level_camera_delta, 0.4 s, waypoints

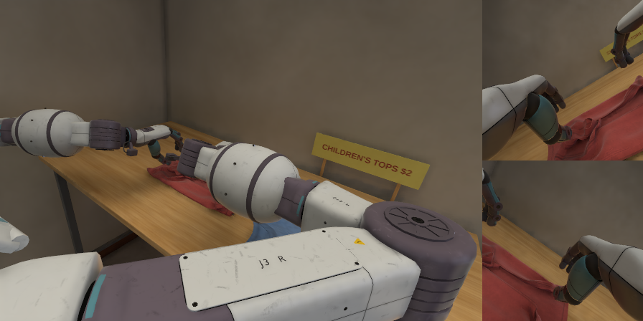R -4 417 745, 22 88 43, 40 -48 78, 45, tips 21 26 153, 30 91 155, 6 91 155. L -213 422 860, 37 83 41, -50 55 -66, 46, tips 21 -25 153, 30 -91 155, 6 -91 154. Base. Camera 1321, 4 44 90, 100 -9 0

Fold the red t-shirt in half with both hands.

R495477465465469513501t500500500i500500500m500500500 L516469512472532535499t500500500i500499499m500500500 B500500500
